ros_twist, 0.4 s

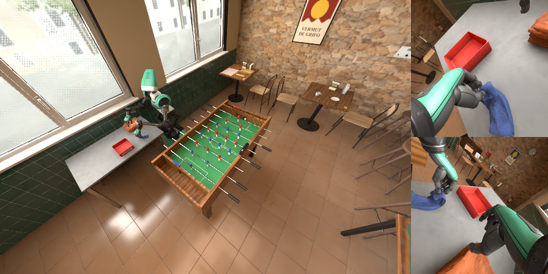R 529 -29 155, 16 14 -98, 75 63 21, 41, tips 15 8 124, 15 85 126, 6 44 74, -10 40 66, -21 39 59. L 510 181 80, -10 -6 -99, -99 13 9, 0, tips 19 -44 122, 21 -61 126, 5 -55 125, -12 -50 122, -28 -52 109. Base. Camera 635 1816 1436, -41 -53 -74, -74 67 -6

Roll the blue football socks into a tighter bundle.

right_twist: {linear: {x: 0.000, y: 0.000, z: 0.000}, angular: {x: 0.00, y: 0.00, z: 0.00}}
right_gripper: {position: 0.041}
right_thumb: {thumb_x: 0.000, thumb_y: 0.000, thumb_z: 0.000}
right_index: {index_x: 0.000, index_y: 0.000, index_z: 0.000}
right_middle: {middle_x: 0.000, middle_y: 0.000, middle_z: 0.000}
right_ring: {ring_x: 0.000, ring_y: 0.000, ring_z: 0.000}
right_little: {little_x: 0.000, little_y: 0.000, little_z: 0.000}
left_twist: {linear: {x: -0.066, y: 0.008, z: -0.011}, angular: {x: 0.07, y: -0.24, z: -0.46}}
left_gripper: {position: 0.000}
left_thumb: {thumb_x: 0.000, thumb_y: 0.000, thumb_z: 0.000}
left_index: {index_x: 0.000, index_y: 0.000, index_z: 0.000}
left_middle: {middle_x: 0.000, middle_y: 0.000, middle_z: 0.000}
left_ring: {ring_x: 0.000, ring_y: 0.000, ring_z: 0.000}
left_little: {little_x: 0.000, little_y: 0.000, little_z: 0.000}
cmd_vel: {linear: {x: 0.000, y: 0.000}, angular: {z: 0.000}}
